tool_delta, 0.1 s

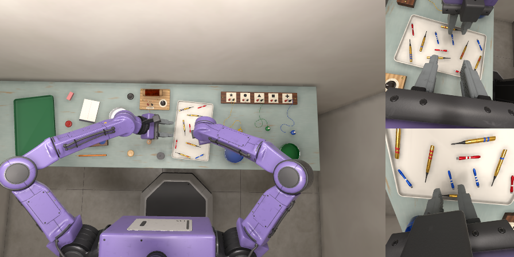R 49 1105 111, -2 100 0, -19 0 98, 28. L -86 1025 126, 70 71 -1, -1 0 -100, 40. Base. Camera 1169, 1 99 13, 100 -1 0

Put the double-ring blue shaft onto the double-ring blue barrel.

R500500502500499494500 L501500500 B500500500
